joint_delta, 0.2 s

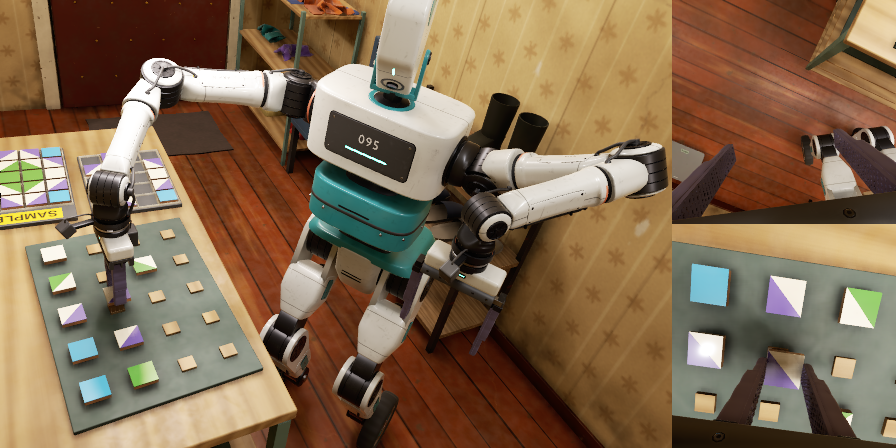R joints 98 43 -115 74 -79 73 58, 552 -320 52, 0 0 -100, -50 -87 0, 45. L joints -23 127 29 118 -60 76 -139, 374 304 215, 0 0 -100, 0 -100 0, 128. Torso joints 323. Base. Camera 1168 379 971, -74 -30 -60, -49 86 17

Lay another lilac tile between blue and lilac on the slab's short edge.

R546569470587495502513490 L500500500501499500500500 B500500500
